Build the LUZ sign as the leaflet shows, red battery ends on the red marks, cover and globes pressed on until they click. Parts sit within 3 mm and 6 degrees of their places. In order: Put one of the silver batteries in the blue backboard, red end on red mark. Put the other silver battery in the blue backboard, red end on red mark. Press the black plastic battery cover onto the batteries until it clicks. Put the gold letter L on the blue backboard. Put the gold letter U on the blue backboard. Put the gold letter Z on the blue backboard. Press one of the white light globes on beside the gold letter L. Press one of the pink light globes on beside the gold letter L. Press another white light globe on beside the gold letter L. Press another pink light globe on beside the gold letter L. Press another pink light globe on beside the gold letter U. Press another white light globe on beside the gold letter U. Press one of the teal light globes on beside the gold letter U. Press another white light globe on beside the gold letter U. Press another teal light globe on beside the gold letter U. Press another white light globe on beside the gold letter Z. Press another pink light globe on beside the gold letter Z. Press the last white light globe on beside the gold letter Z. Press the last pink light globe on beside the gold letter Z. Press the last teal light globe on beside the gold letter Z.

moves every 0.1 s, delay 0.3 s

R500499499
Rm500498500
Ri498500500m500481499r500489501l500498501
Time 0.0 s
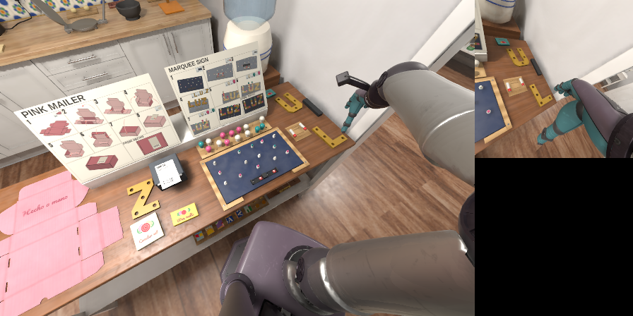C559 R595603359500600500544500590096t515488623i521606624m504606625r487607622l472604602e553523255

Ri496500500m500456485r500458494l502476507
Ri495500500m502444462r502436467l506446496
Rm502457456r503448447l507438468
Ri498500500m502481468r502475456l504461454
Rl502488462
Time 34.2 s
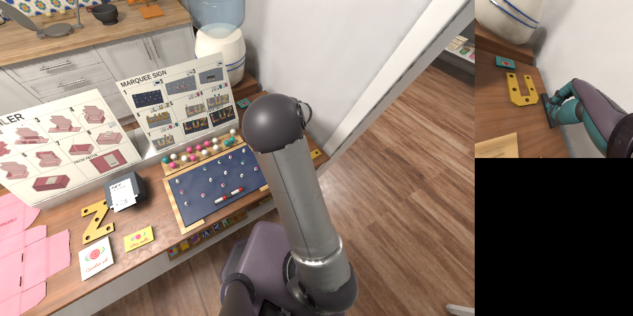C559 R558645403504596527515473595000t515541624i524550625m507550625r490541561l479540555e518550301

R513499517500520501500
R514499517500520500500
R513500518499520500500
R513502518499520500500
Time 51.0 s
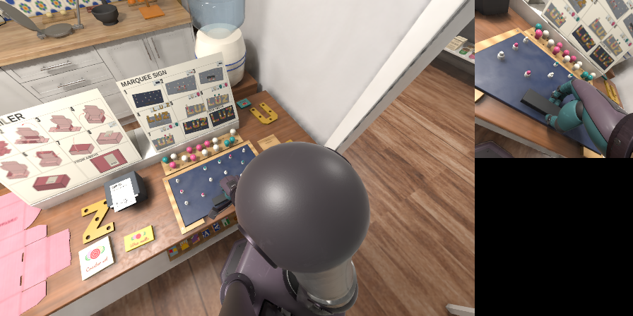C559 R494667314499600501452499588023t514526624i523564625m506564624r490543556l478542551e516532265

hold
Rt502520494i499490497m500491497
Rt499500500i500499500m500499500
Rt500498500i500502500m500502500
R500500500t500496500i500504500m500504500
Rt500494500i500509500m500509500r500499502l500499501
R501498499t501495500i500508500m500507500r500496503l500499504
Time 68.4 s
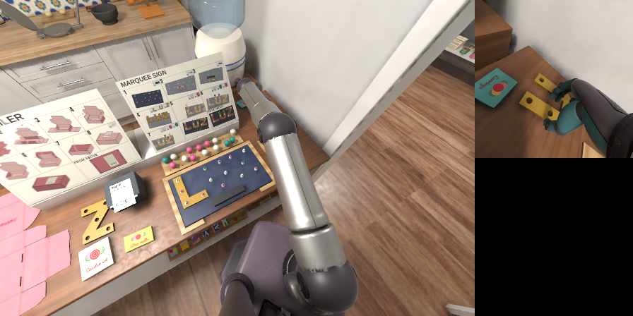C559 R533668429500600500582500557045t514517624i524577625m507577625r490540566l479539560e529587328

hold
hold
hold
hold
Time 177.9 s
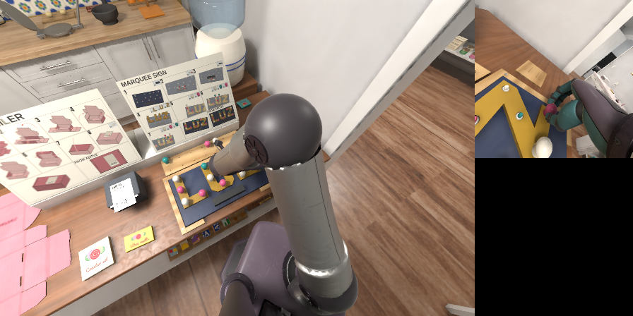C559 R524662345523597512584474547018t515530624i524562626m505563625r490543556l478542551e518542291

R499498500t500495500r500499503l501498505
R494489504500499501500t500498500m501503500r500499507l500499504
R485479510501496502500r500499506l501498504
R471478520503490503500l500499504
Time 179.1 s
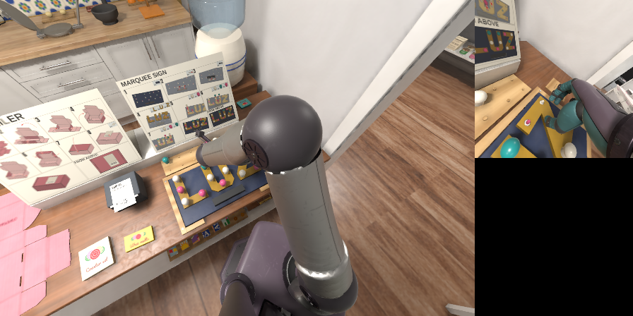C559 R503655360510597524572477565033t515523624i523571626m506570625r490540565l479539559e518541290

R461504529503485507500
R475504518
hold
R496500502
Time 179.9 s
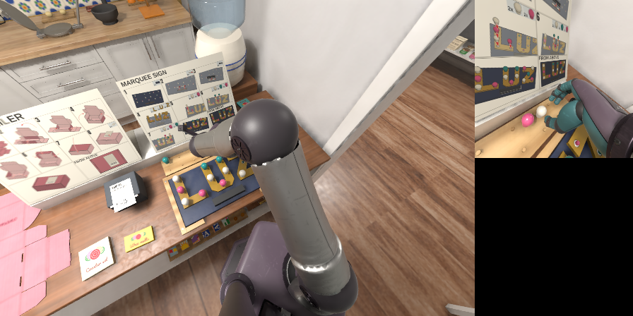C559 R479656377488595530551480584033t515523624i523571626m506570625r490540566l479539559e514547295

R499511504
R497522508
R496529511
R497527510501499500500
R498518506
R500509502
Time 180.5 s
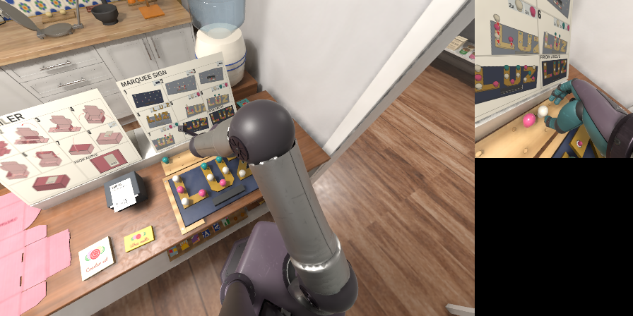C559 R478659379488595530551480584033t515523624i523571626m506570625r490540566l479539559e512549297

R500502500
R501500499500500500500
hold
R500499499
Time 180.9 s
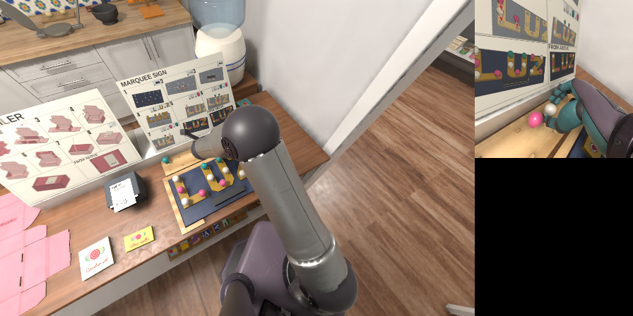C559 R477666381488594531550479584033t515523624i523571626m506570625r490540566l479539559e509555300

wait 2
Rt500505500i500494500m500495500
hold
Ri500494500m500495500
Rt500504500i500493500m500495500
Rt500499500i500493500m500494500
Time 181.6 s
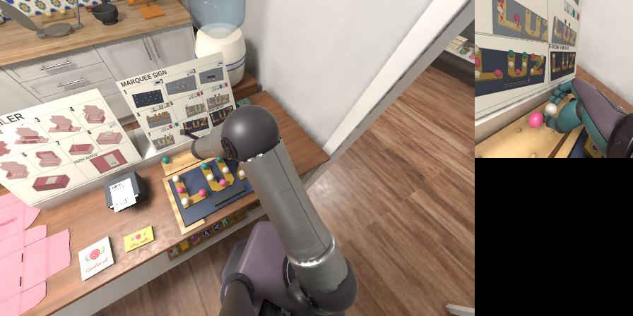C559 R477666382488594531550479584031t515524624i524570626m506570625r490540566l479539559e509555301

Rt500504499i500497499m500498499
Rt501515496i499494497m500495497r500500498l500500498
Rt503527491i498491496m499492495r500500497l501500497
R501496499t503528490i498488496m499489495
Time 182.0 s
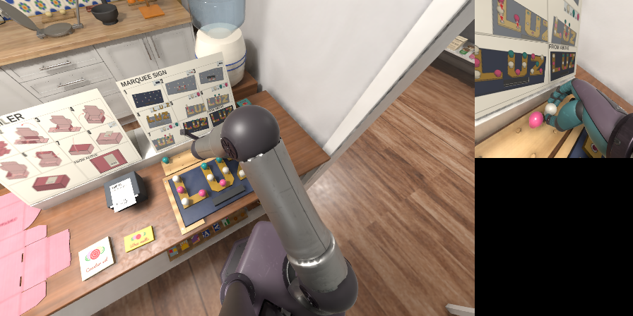C559 R477666382488594531550479584022t515526625i524563626m506564626r490540566l479539559e509555301

R501490499i498486495m499487495r500500497l501501497
R507483497t503525491r500500497
R517478492l500500498
R533477486501500499500r500500497l500500498e515475483
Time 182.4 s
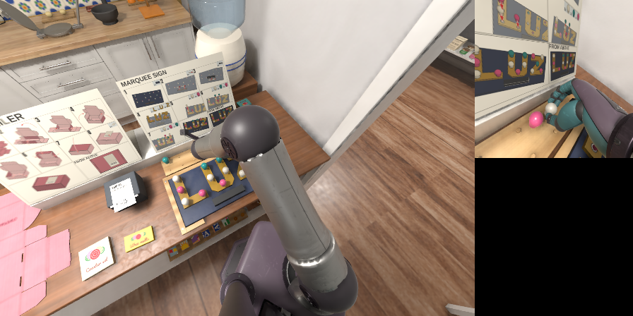C559 R477666381488594531550479584019t515530624i524563626m506564625r490540563l479539557e509555301

R549481479502500499500
R560487474503500498500r500501497l500501498
R566492471503500498500
R564496472503500498500
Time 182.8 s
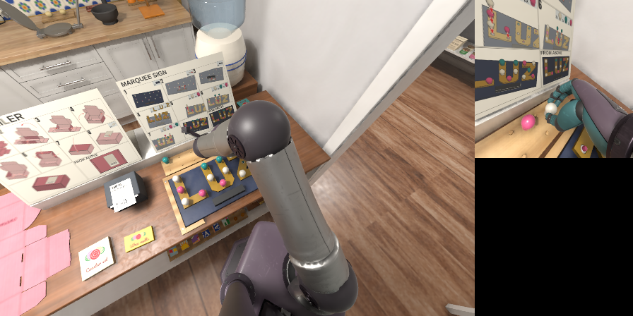C559 R481661380488594531550479584018t515529624i524562625m506563625r490540560l479539554e513550298

R557501476r499501498l500501499
R541503482
R524503489
hold
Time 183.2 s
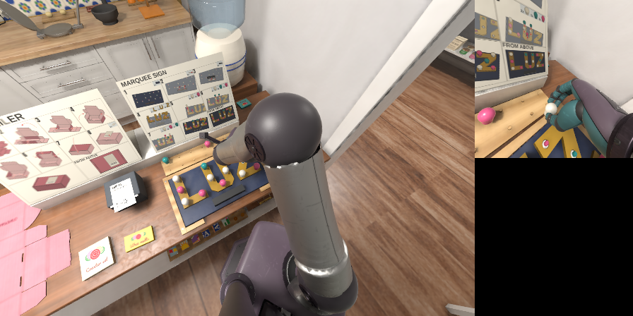C559 R501657372490593534549475583018t515529624i524562625m506563625r491541558l479540552e520541291

Rm500488495r500502499l500501499
hold
hold
R500502500
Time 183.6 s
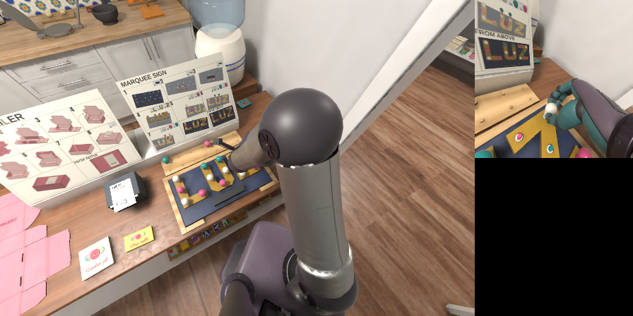C559 R511658368490593535549474583018t515529624i524562625m506563625r490542556l478541552e523539290

R500504500501500500500
R501506501
R502507502
R502507501
R501509500
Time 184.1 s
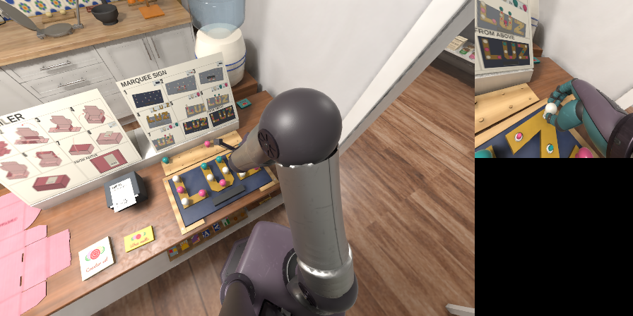C559 R511659368491593535549474583018t515529624i524562625m506563625r490543555l478542551e523539291

R501513499
R501516499
R501513499
hold
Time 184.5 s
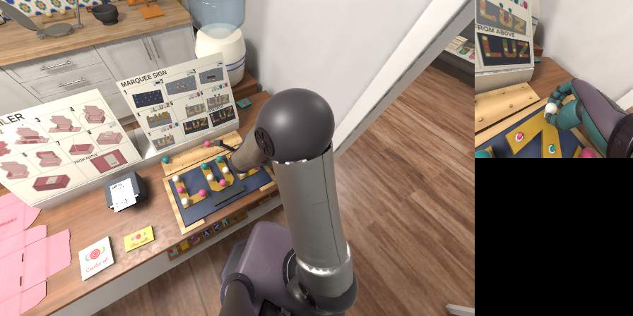C559 R512661368490593535549474583018t516529624i524562625m506563625r490543555l478542551e522541293

R502505500
R502499500
R502497500
R502495500
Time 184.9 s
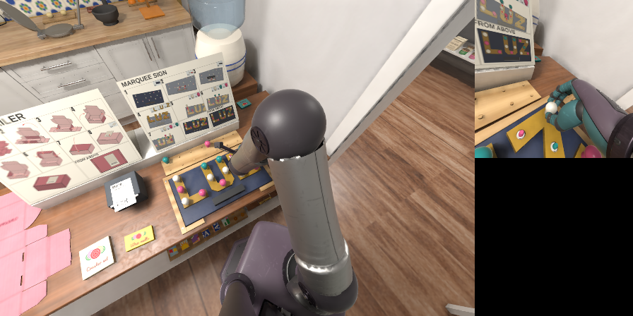C558 R511663369490593536549473583018t516531623i525563625m506563625r490543555l478542551e521543296

hold
hold
hold
R501497500t501520494i498490497m500491496
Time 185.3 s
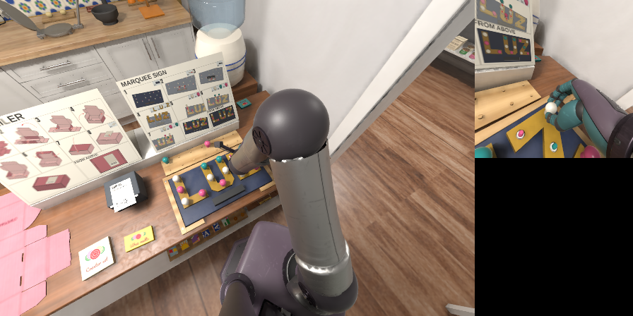C559 R512662368490593535549474583018t516530624i525563625m506563625r490543555l478542551e522542294

R501498500t500507498i499497499m500497499
Rt500499500i500501500m500501500
Rt500497500i500504500m500503500
R501499499t500496500i500506500m500506500
R499498499t500496500i500507500m500507500r500498504l500498503
R491491500499502499500t500496500l501497505
R480483503498504498500t500499500i499502500r500498507l501497505
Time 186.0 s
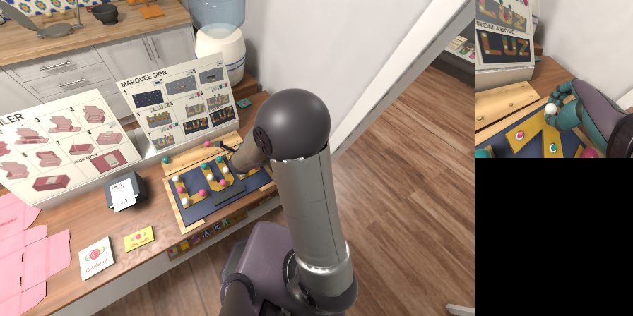C559 R512662368490593535549474583023t516526624i525564625m506564625r490543555l478542551e522542294

R462481507496507496500l501499505
R446485511494510494500r500500502
R435492512492513493500r500500502l500500503
R431497512491515492500t499501500r500500502
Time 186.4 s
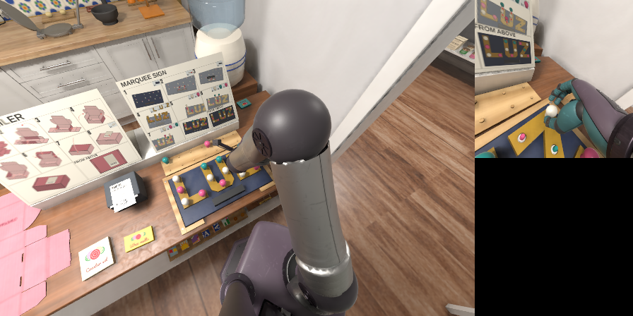C559 R510660369492593535551474582034t516522624i524570625m506571626r490541560l478539555e521541292

R431499512490516493500
R432500511489516493500r500500502
R440500510490513495500
R450500508492510496500r500499501e469544515
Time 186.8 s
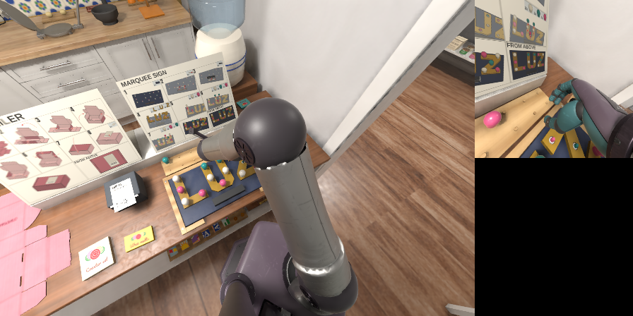C559 R491656373503596529559475577033t516523624i524570625m506571626r490541564l478539559e514546294

R469499505496506498500
R484499503
hold
R500499500500500500500
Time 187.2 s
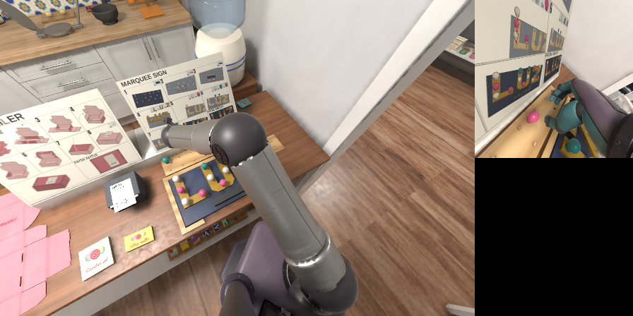C559 R471656376514598516569479569032t515524624i524570625m506571626r490541566l478539559e504560301

hold
hold
hold
R500510499
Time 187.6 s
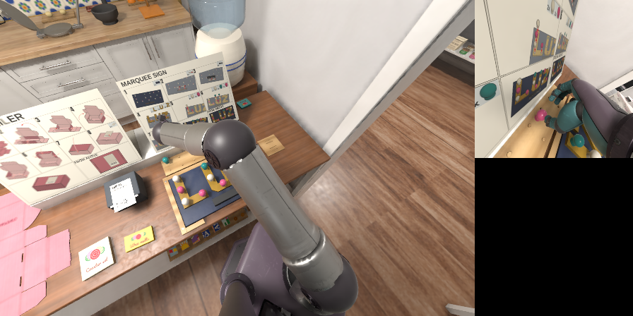C559 R467656377515598515571479568032t515524624i524570625m506571626r490540566l478539559e500564301

R500521499
R500528499
R500526499
R501517499
R501508499
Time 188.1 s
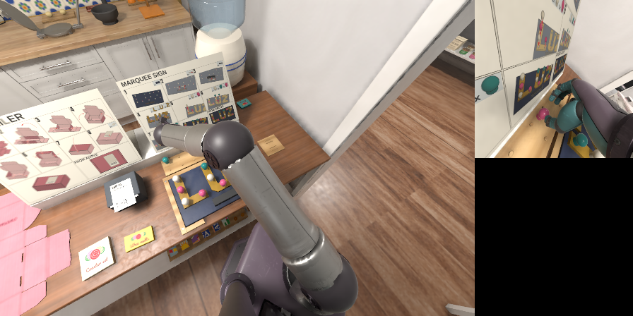C559 R467660377515598514571479568032t515524624i524570625m506571626r490540566l478539559e500566302

hold
hold
hold
Rt500505500i500496500m500495500
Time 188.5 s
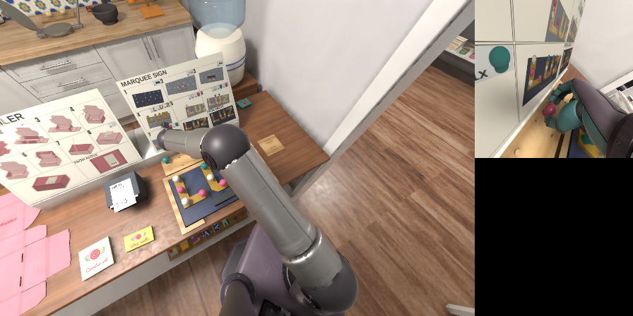C559 R467666377515598515571479568032t515524624i524570625m506571626r490540566l478539559e498570304

hold
Ri500495500m500495500
Rt500504500i500495500m500494500
Rt500504500
Rt500499500i500499500m500499500
Rt501510497i499496499m500496498r500500499l501500499
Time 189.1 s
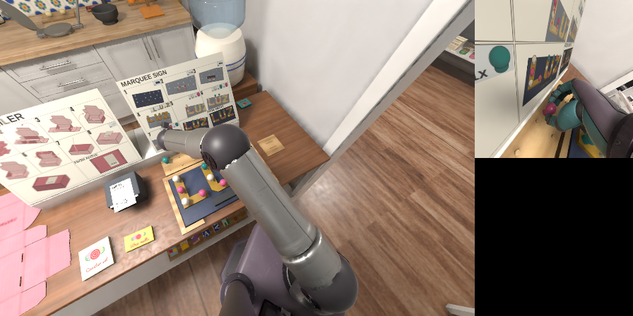C559 R467666377515598515571479568023t515528624i524566625m506566626r490540566l478539559e498570304

Rt502520493i499492497m500491495r500500497l501500497
Rt503527490i498488496m500488494
Rr500500497
R501496499i498487496m500487495r500500497l501501498
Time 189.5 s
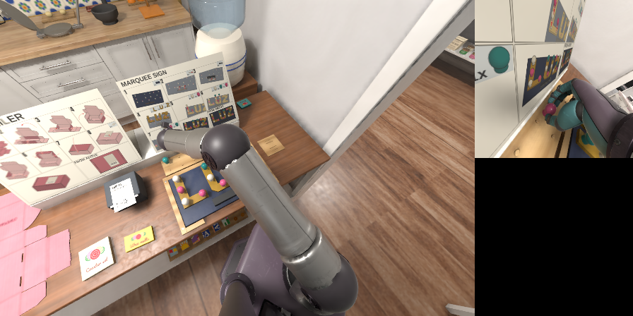C559 R467666377515598515571479568021t515528624i524564625m506564626r490540566l478539559e498570304

R501490499l501501498
R505484496500499500500r500500497l500501498
R513479490501497500500
R526479482501494499500m499487494r500501497l500500498
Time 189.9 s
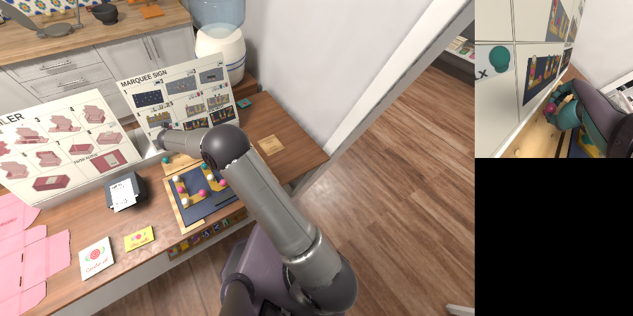C559 R467666377515598515571479568018t515531624i524564625m506563625r490540562l479539556e498570304

R540481473502490498500e522454477
R550486467502487498500r500501498l500501498e525451472
R555490462502484497500
R552495464502485498500
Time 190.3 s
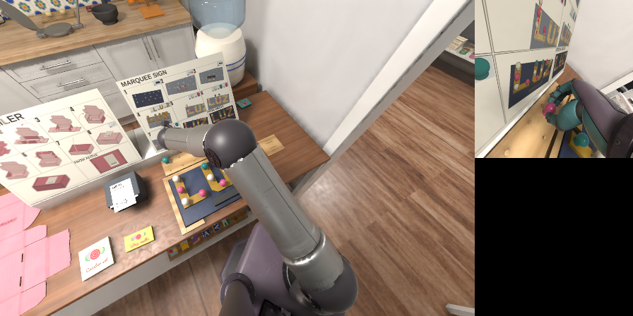C559 R470660375515598516569478570018t515531624i524564625m507563625r490540559l479540554e502563301

R546500468501488498500r499501499l500501499
R533503477501492499500
R519503486500496499500
Rr500502499
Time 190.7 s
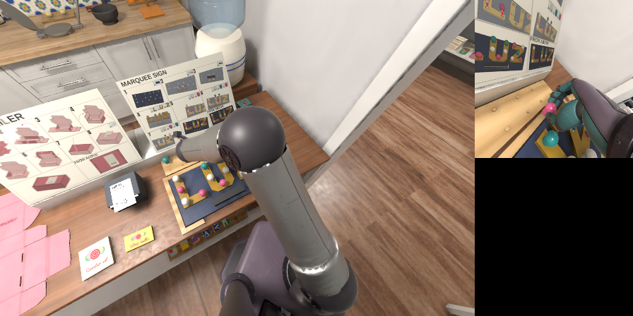C559 R487657365514597521556475579018t515531624i524564625m507563625r490541557l478541552e510547292

hold
hold
R501502498505500500500
R502505498509500500500
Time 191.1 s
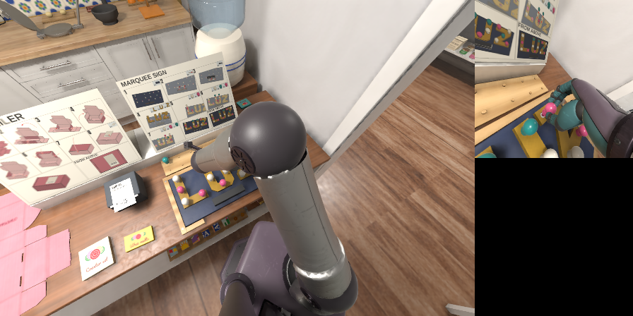C559 R495658359514597522550474583018t515531624i524564625m507563625r490542556l478542551e514543289

R503508498
R505508500505500500500
R503507500
R502508499
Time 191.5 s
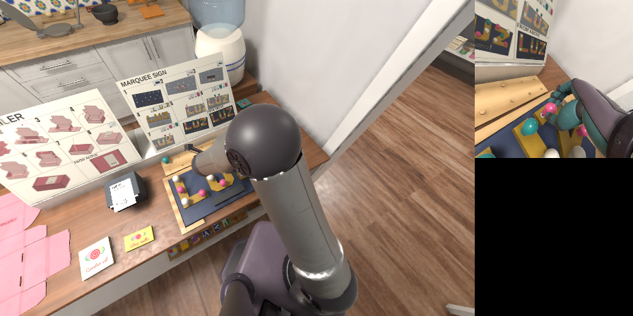C559 R495659359514595527550469581018t515531624i524564625m507563625r490543556l478542551e512543288

R501513499
R501516500
R501514499
R501512500
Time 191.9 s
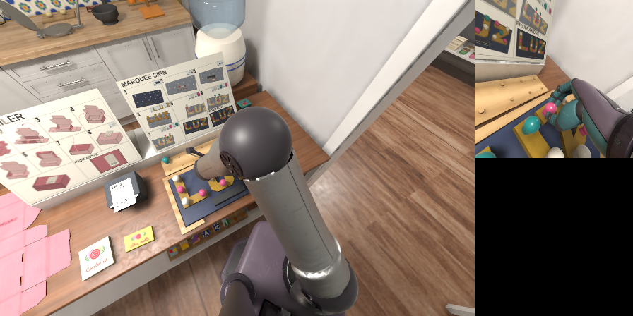C559 R496661359514594530550467580018t516531624i524564625m507563625r490543556l478542551e510545289

R502506500
R502500500
R502498500
R502496500
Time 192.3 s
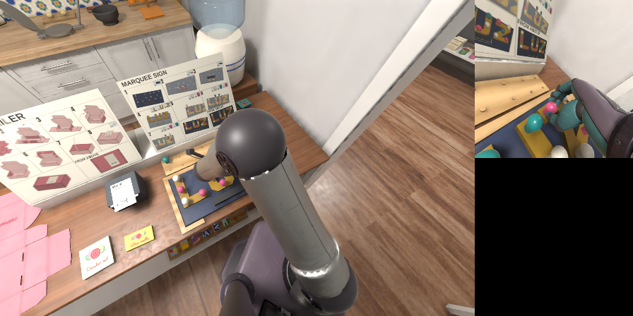C558 R495662360514594531550466580017t516532623i524565625m506564625r490543556l478542551e508547291

hold
hold
hold
R502498500t501519494i498491497m499491497
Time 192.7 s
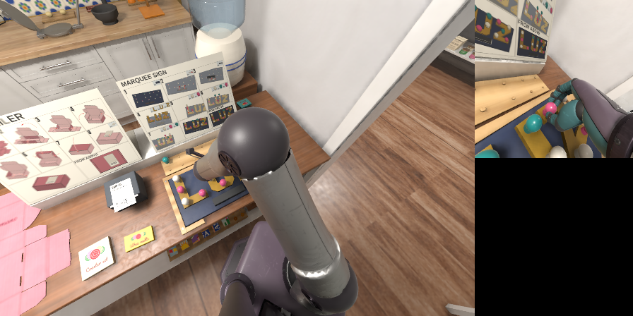C559 R495662359514594530550467580018t516531623i524564625m506564625r490543556l478542551e509546290

Rt500507498i499497499m500497499
R502499500t500499500i500501500m500501500
Rt500497500i500503500m500503500
Rt500496500i500505500m500505500
R501497499t499495500i500506500m500506500r500498504l501498502
R498485499t499495500i500504500r500499503l500499503
R493471498500501501500t499498500r500498507l501498506
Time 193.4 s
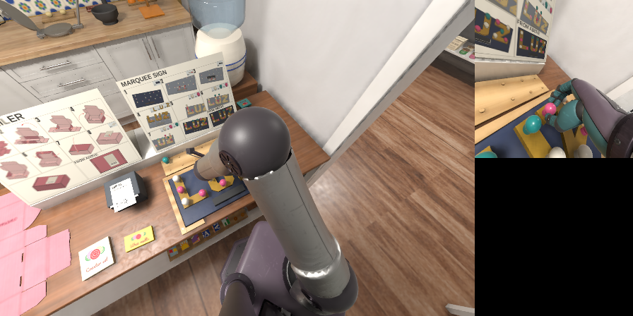C559 R496662359514594530550467580023t516527624i524566625m506565625r490543556l478542551e510546290

R477465496501502503500r500500504l500499504e507486484
R459468493501503505500r500499503e498493486
R443480491500504506500r500500502l500500502
R435490491500505506500r500500502
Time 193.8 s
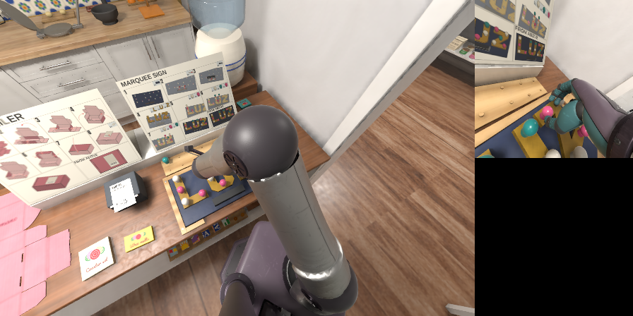C559 R495656359514594530551467580033t515523624i524571625m506570625r490541561l479540555e511544288

R433498490500505506500r500500502
R432502490501505507500r500500502l501500501
R432503489501505507500
R432503490502505507500r500499501l500500501
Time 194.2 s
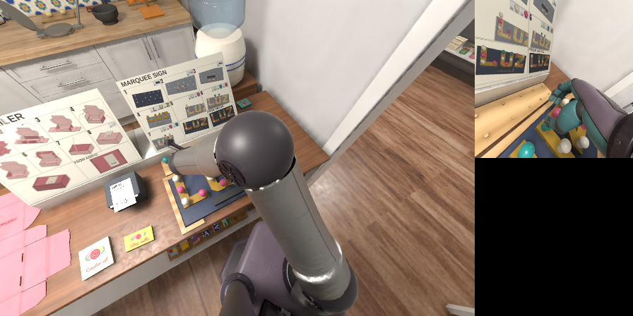C559 R477650357509595530556470577032t515523624i524571625m506570625r490541564l478539558e509543285

R432503490501505507500r500499501e465533500
R432503490502505507500
R432504489502505507500
R434506489502504507500
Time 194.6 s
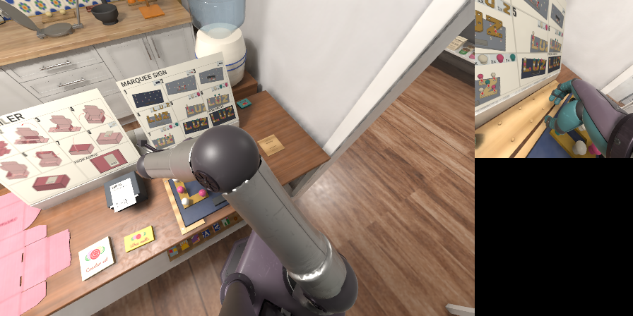C559 R454651354504595531563474573032t515523624i524571625m506570625r490541566l479539559e500551287

R443510491501503506500
R456514494501503504500
R474512496
hold
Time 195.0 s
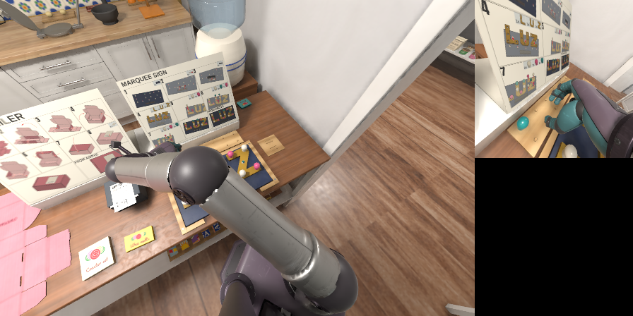C559 R432652351499595532568477569032t515523624i524571625m506570625r490540566l478539559e488564286

R497501499
hold
R501499500500499501500
hold
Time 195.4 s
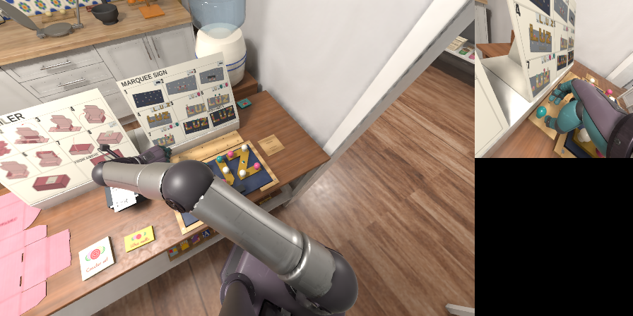C559 R423656350498594533571478567032t515523624i524571625m506570625r490540566l478539559e482574285

hold
hold
R500511504
R499522508
R499529511
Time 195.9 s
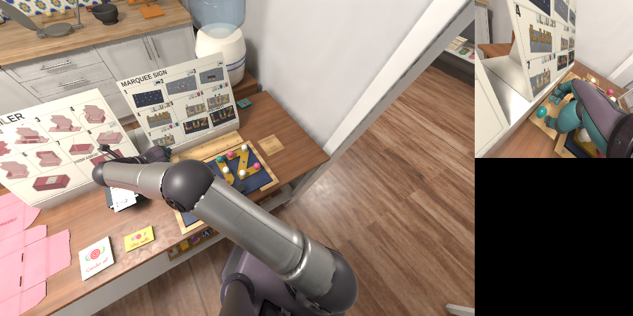C559 R423656350497594533570479568032t515523624i524571625m506570625r490540566l478539559e482574286

R499527511
R500517507
hold
hold
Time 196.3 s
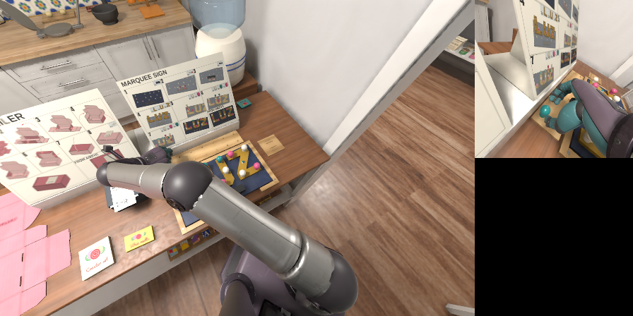C559 R422661352497594533570479568032t515523624i524571625m506570625r490540566l478539559e480579287

hold
Rt500504500i500495500m500495500
R501500500
Ri500495500m500495500
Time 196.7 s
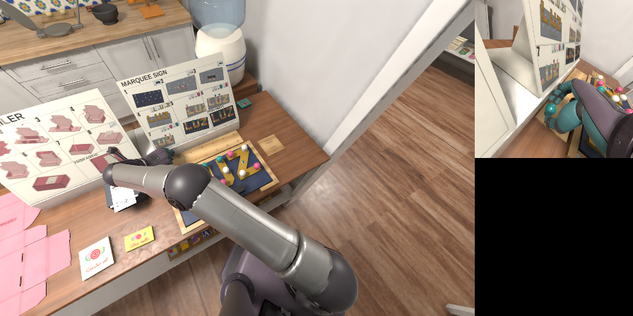C559 R422666354497594533570479568032t515523624i524571625m506570625r490540566l478539559e480582288

Rt500503500i500495500m500495500
Rt500503500i500495500m500495500
R501500499t500498500i500495500m500501500
Rt500501500i500499500m500499500
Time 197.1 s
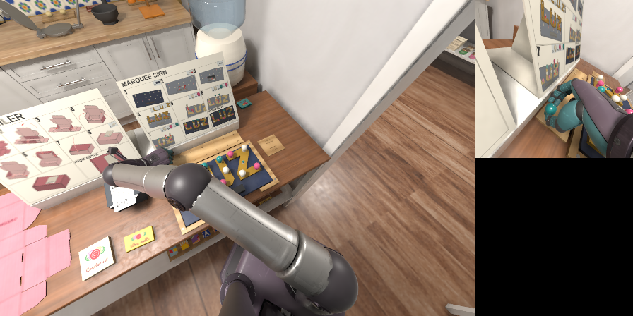C559 R422666354496594533570479568024t515527624i524566625m506566625r490540566l478539559e480582288

Rt501511497i499496498m500494497r500500499l501500499
Rt502520494i498492497m499490496r500500497l501500497
Rt502519494
Ri498491498r500500497
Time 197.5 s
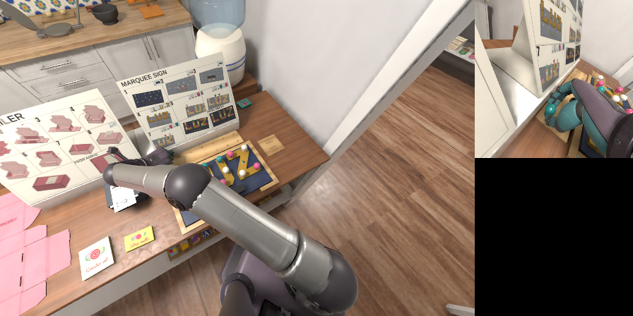C559 R422666354496594533570479568023t515526624i524563626m506565626r490540566l478539559e480582288

Rt501517495i499491497r500500497l501500498
Ri499490497m500490497l501500498
Rr500500497l500500498
R501498499r500500497l500500498
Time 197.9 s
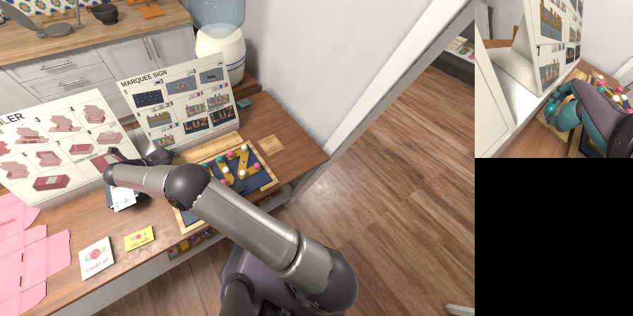C559 R422666354497594533570479568019t515529623i524563626m506564625r490540563l479540556e479582288

R501494499e498499496
R501486499r500501497l500501498
R505474499
R514463499
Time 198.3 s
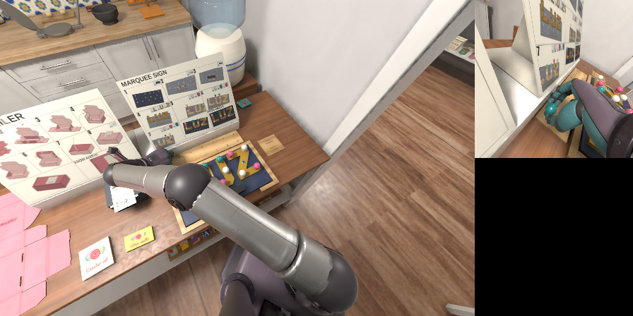C559 R422666354497594533570479568019t515529624i524562625m506563626r490540559l479540554e479582288

R536462499
R558467498501501499500m500491496r499501499l500501499
R577477498e541438497
R586484497t502519494i498490496m500489495e543442494
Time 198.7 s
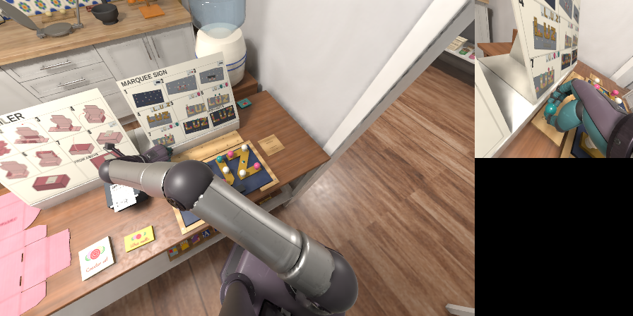C559 R424658354496594533570479568019t515529624i524562625m506563626r490541557l479541552e481577287

R589489497501500499500t502522493i498488496m500488494r500502499
R590492496501500498500t502525492i497487496m499487494
R590492496
R590492496
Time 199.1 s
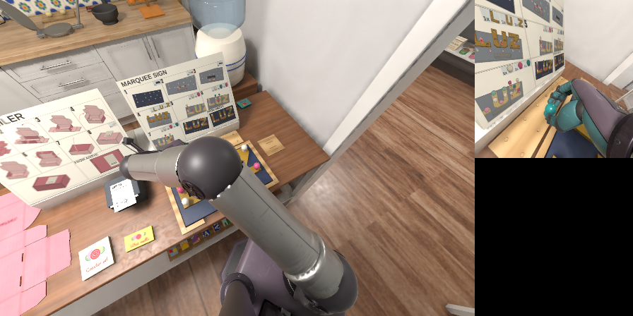C559 R447651353497594534570478568019t515529624i524562625m506563625r490541556l478542551e494557286

R589492496501501499500i498487495e540468485
R589494496501501498500e537472484
R586502496
R581512496501500498500
